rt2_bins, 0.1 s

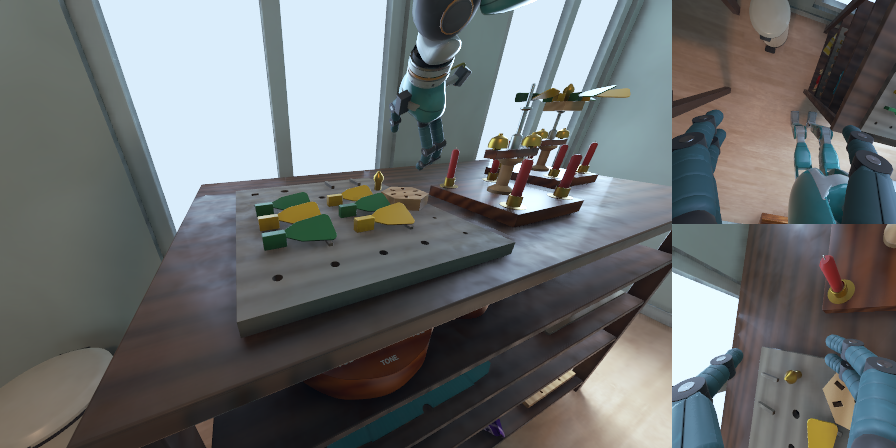R 493 -464 124, 49 -50 -71, -82 1 -57, 92, tips 0 -55 146, 12 54 147, -12 54 147. L 473 243 299, 0 0 -100, 0 -100 0, 126, tips 0 75 145, 12 -74 147, -12 -74 147. Base. Head -35 25. Camera 175 -53 169, 74 -52 -42, -57 -82 0

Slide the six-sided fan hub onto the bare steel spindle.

0 124 133 124 143 135 117 69 128 128 128 128 128 128 128 128 128 128 128 128 128 128 128 0 128 128 128 128 128 128 128 128 128 128 128 128 128 128
